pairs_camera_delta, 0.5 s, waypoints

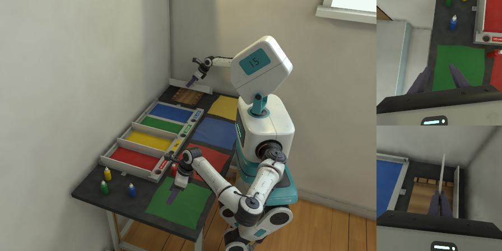R 2 -284 2304, -54 51 67, 39 -56 74, 5. L -74 303 1427, -35 72 59, 13 -59 80, 64. Base. Camera 2058, 1 -80 -60

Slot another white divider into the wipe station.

R: position x=-84 y=+107 z=-145 rotation rx=-1.0 ry=+0.5 rz=-0.9 grip=-5 | L: position x=+0 y=+0 z=+0 rotation rx=+0.0 ry=+0.0 rz=+0.1 | base forward=+0 left=+0 turn_left=+0.0
